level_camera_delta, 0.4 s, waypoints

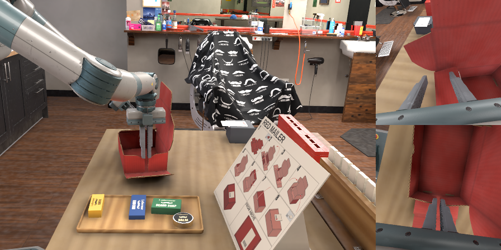R -131 518 1250, 1 100 0, 97 0 25, 9. L -159 474 1484, 69 70 16, 26 -4 -96, 61. Base. Camera 594, 1 31 95, 100 -3 0

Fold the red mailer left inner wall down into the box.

R500509500500500500503 L502556489493501498501
